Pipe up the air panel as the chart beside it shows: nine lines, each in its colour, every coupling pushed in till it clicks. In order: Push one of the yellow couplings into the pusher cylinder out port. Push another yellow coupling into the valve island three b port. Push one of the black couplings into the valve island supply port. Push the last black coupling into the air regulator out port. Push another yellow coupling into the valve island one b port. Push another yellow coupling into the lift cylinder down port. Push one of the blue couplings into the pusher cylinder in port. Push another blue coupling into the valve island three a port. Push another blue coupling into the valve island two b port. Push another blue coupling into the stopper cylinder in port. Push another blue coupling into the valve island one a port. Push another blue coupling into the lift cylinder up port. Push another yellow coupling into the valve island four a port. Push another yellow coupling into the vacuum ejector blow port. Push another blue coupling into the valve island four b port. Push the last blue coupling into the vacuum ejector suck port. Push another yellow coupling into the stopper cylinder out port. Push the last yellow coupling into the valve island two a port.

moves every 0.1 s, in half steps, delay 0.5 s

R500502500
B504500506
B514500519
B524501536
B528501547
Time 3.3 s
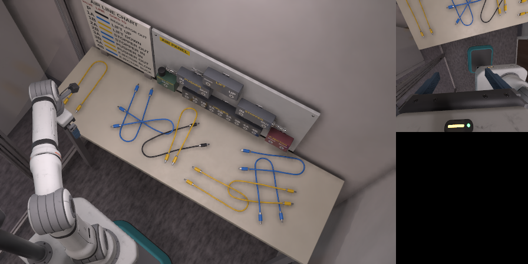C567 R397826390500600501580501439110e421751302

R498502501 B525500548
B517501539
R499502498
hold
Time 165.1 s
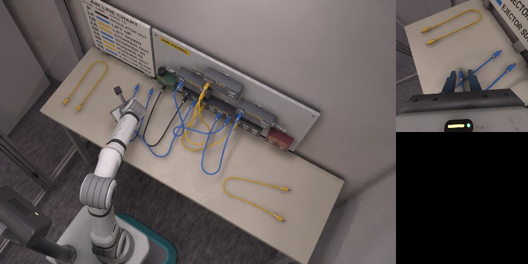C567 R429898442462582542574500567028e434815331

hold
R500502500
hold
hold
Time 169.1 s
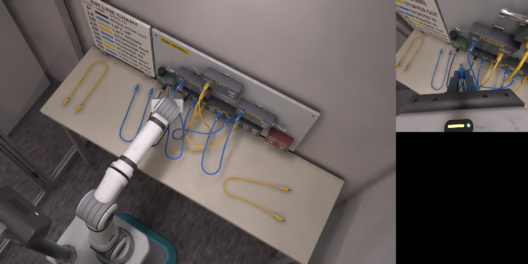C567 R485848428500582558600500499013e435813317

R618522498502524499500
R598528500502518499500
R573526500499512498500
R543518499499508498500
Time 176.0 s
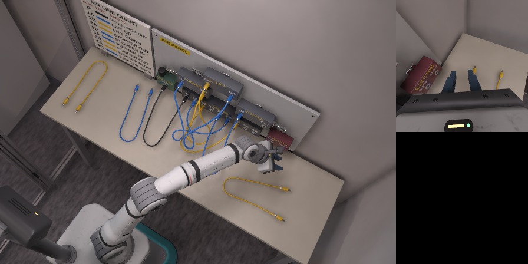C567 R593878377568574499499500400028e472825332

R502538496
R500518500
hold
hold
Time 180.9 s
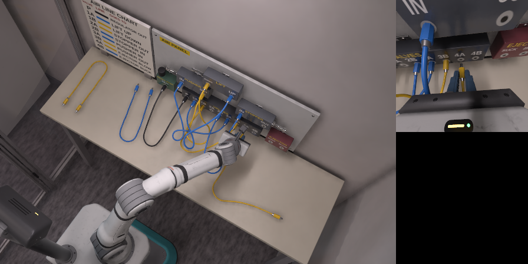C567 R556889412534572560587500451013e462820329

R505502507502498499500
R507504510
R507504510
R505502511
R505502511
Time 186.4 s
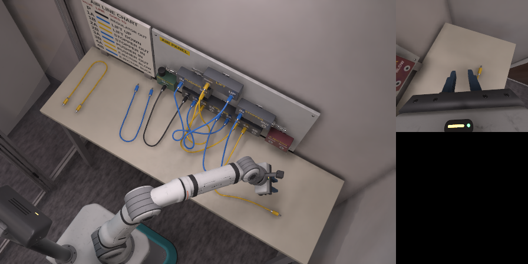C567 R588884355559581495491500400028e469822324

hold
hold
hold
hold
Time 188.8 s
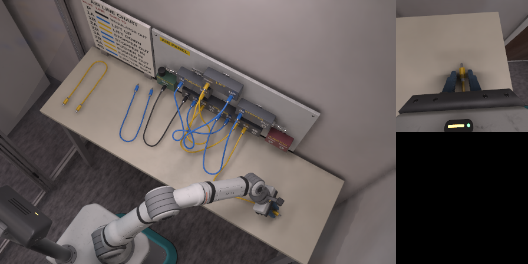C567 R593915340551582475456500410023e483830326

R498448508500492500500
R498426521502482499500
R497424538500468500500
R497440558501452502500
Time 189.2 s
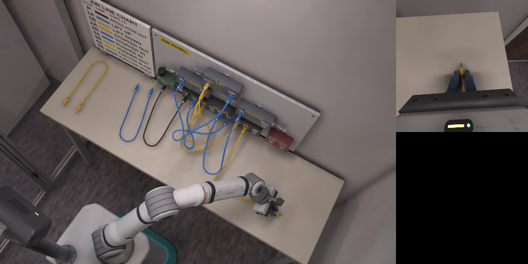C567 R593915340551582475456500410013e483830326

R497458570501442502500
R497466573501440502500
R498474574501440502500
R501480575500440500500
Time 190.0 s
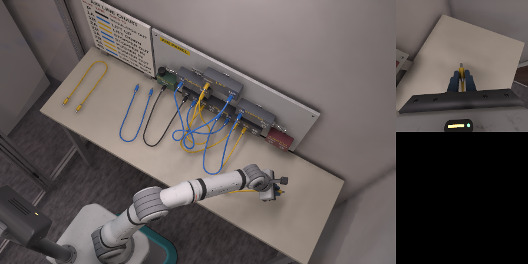C567 R592892360556583506512500401013e474824324

R502504569501442502500
R500504563502446499500
R500504553502454499500
R500504539500466500500
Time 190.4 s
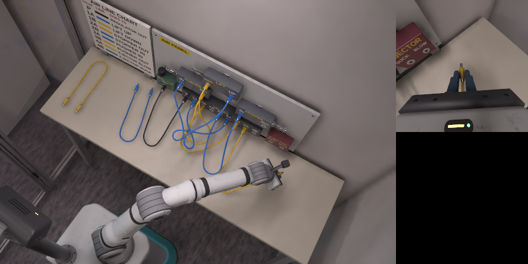C567 R591889373549583527549500413013e476826325

R500504522501480502500
R498502508
R500500500500498500500
hold
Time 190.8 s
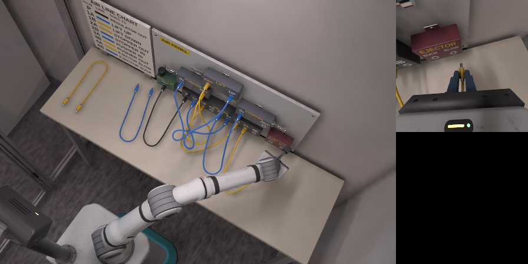C567 R592889388534583545580500440013e485832328

R500504500
hold
hold
hold
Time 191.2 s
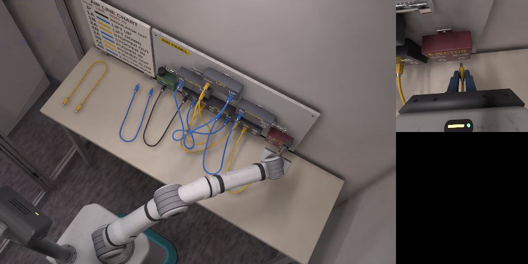C567 R592889392528583549587500451013e489836330

R501500502
R503500505
R506502508
R508502509502500499500
R507500510
R507500510
R505500511
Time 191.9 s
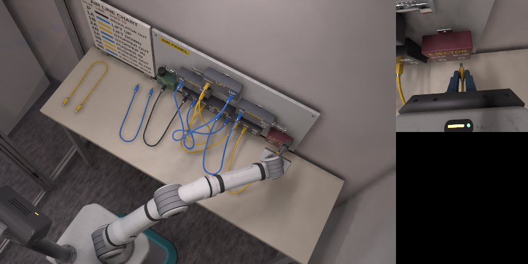C567 R592889392528583549587500451013e489836330

R507502510
R505502511
R506502513
R507502514
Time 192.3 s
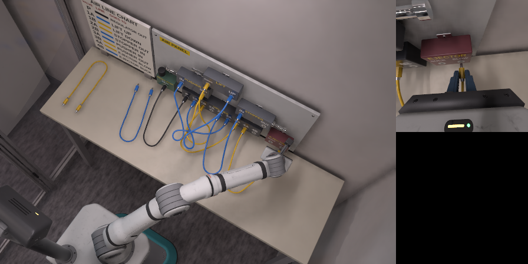C567 R594889394528582549587500451013e491837331

R507502514
R510502518
R510502522
R510504522
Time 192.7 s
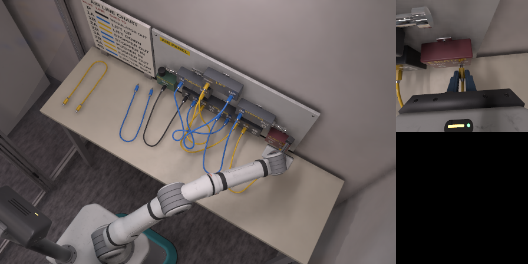C567 R595889395528583549587500451013e492839333

hold
R505502511
R503502508
R502502506
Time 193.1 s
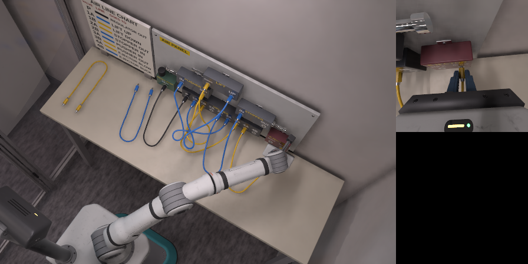C567 R595889396527583548587500451013e494841334

hold
hold
R501502502500500500500
hold
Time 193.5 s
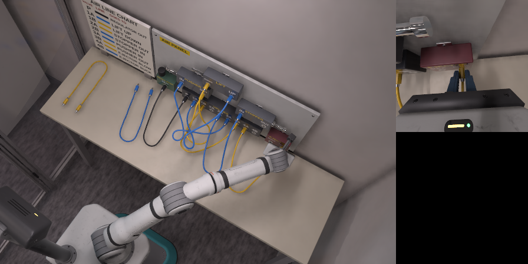C567 R596889397527583548587500451013e494841334

hold
hold
R500502500
hold
hold
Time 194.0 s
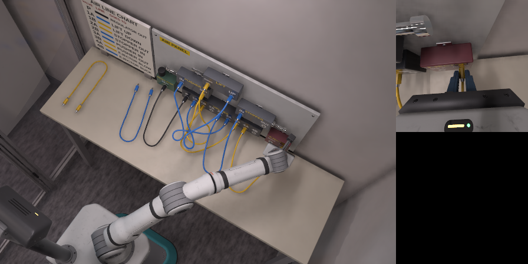C567 R596889397527583549587500451013e494841334

hold
R500502500500500500515
hold
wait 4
R498498497
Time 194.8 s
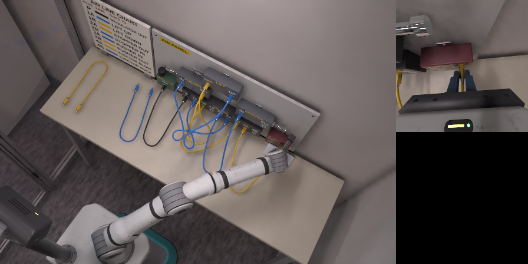C567 R596889397527583549587500451013e494840334

R492486488502500499500
R481470479
R458446475500498500500
R435430480
R417420489500498500500
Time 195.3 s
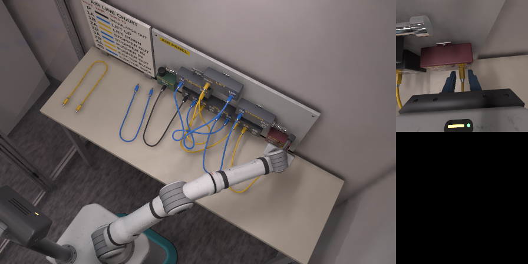C567 R596889397527583549587500451028e494841334

R410418499498496501500
R406420504
R402422510498496501500
R397426513
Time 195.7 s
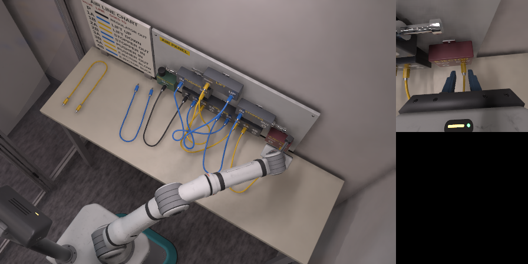C567 R591883394528583549587500451028e489835331

R396434519498496501500
R392442524
R389450526
R387454530501498502500
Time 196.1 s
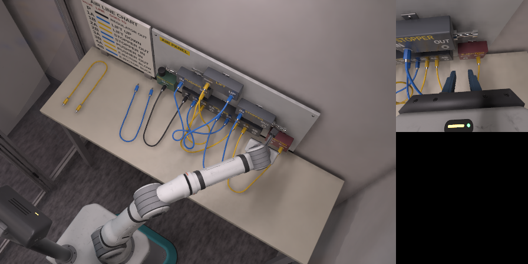C567 R569863393526583549588500453028e468822325

R386460535499496503500
R385468538498496501500
R384476544
R386490550500496500500
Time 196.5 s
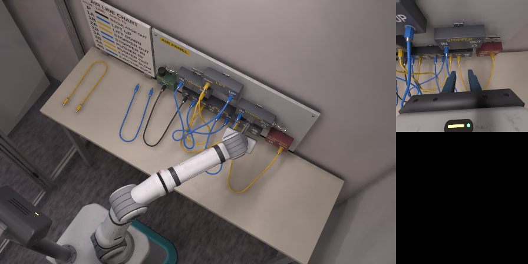C567 R549850397526583549589499455028e455817322

R392508558
R399528565501494502500
R406542572501494502500
R416558575501494502500
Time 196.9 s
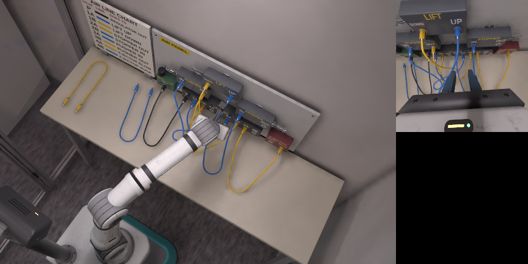C567 R525841404524583549590500456028e441813317

R424570577501494502500
R429574576502494499500
R430576578502492499500
R430576578501492502500
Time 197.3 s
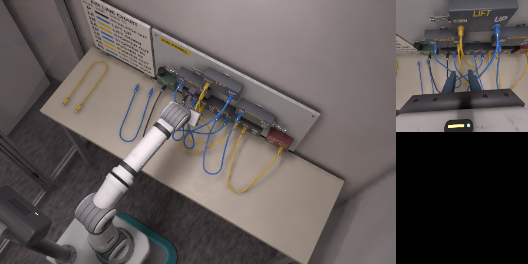C567 R501842416523583550591499459028e434812314

R431576577501494502500
R431576577500494500500
R431576577502494499500
R431576577503494501500
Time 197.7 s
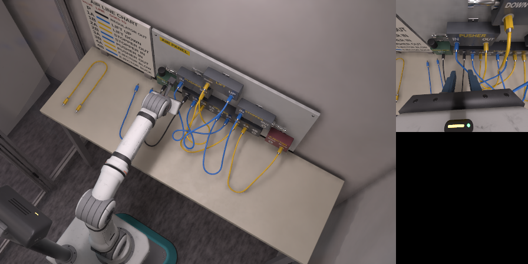C567 R484855433522583551593500462028e434813318

R430574575501494502500
R431574577501494502500
R433576576502494499500
R439578567502494499500
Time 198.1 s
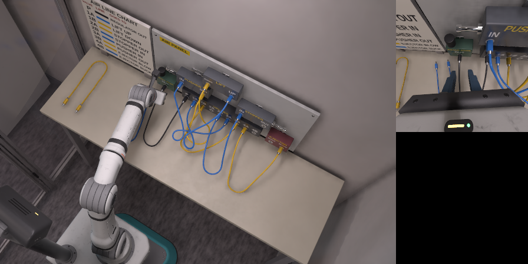C567 R469871450519583552594500466028e435815330

R452576553501494502500
R473564531
R491550511
R497528499
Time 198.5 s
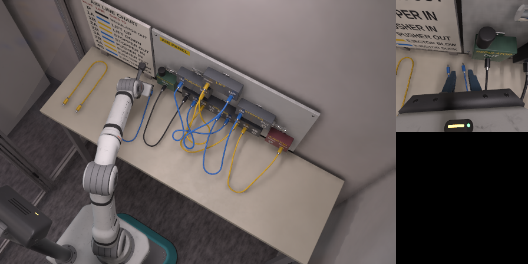C567 R454887466517583554596500470028e433820345

hold
hold
hold
hold
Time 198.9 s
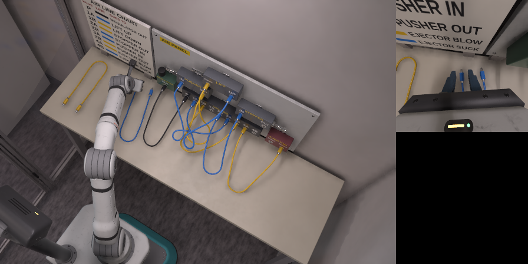C567 R444902478515583554596500474028e431826358

R499520496502500499500
R497540492503500498500
R497548495504500499500
R498544497
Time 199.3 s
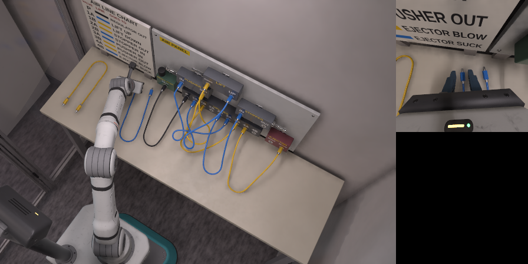C567 R443905478514582555597500474028e431826359

R501530497
hold
hold
hold
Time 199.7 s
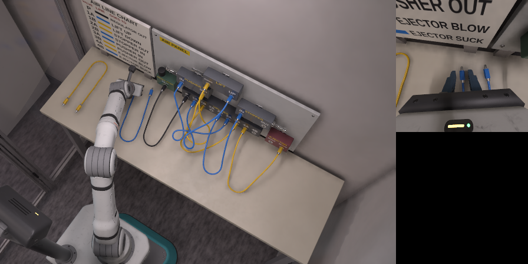C567 R443910477515581556597500474028e431827359

hold
R500502500500500500472
hold
hold
hold
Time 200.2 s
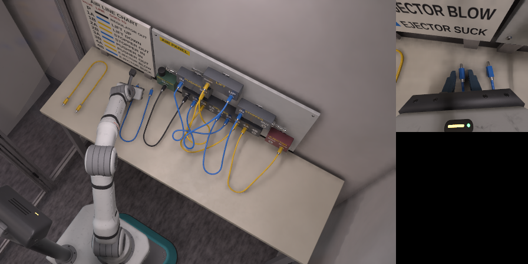C567 R443915477515581557597500474028e431827361

hold
hold
R500490500
R500470500
R501442497502500499500
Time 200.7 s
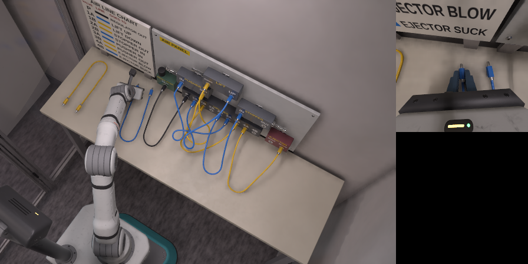C567 R443915477515581557597500474014e431827361

R501416494505502497500
R500396490509502496500
R500386486515502497500
R500380483517502496500
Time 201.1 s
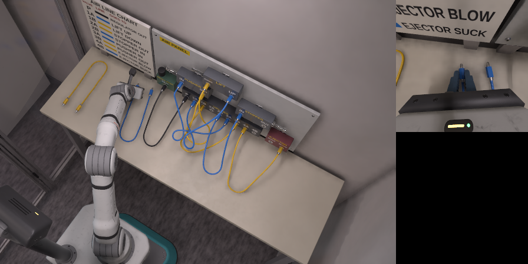C567 R443913477515581557597500474013e431827360

R501378480518504495500
R502378482520504494500
R502380482520504494500
R501380480520504494500
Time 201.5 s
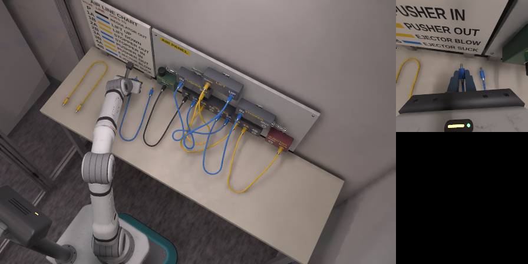C567 R443894475517578561596500473013e430823353

R501378480520504494500
R501378480520502494500
R502380482520502494500
R502380482520504494500
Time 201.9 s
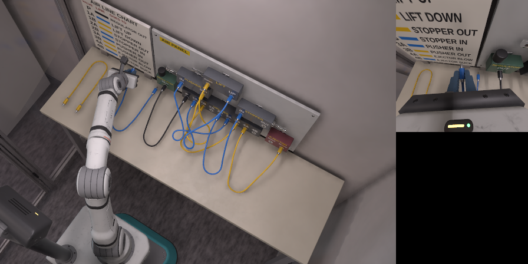C567 R443867471522568570596500471013e429817339

R501378480520504494500
R501378480521504492500
R501378480521504492500
R502378482520504494500
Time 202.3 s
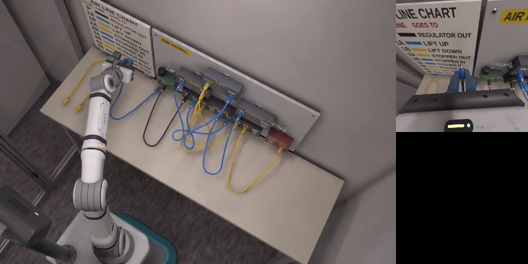C567 R443841467526555579595500469013e429814329

R502380482520502494500
R504380481519502492500
R505380479520504491500
R518384473520506491500
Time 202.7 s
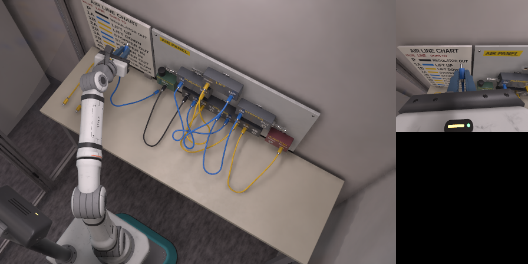C567 R444814462531541586594500466013e428813323

R535392463520508494500
R554410455517508493500
R571434451513510494500
R570460454509510496500
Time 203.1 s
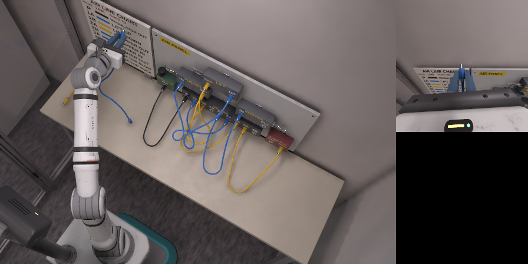C567 R444787457535527590593500464013e428813322

R557482466506508498500
R534494479
R514500493500502500500
hold
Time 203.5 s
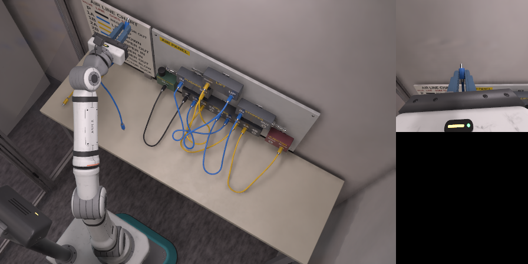C567 R453765449541513590591500459013e429813322

hold
R500504500
hold
R510502493500502500500
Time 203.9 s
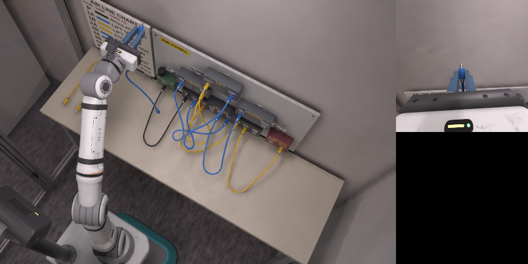C567 R463761443545510589589500455013e430813318

R529502485502504499500
R553504471502506499500
R577506456502508499500
R597510447502512499500
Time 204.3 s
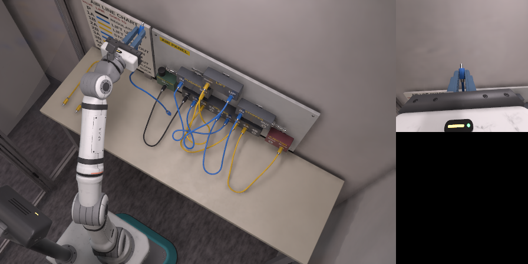C567 R463761443545510589589500454013e430813318

R608512442502514499500
R612514440502514499500
R612512437502514499500
R613514439500514500500
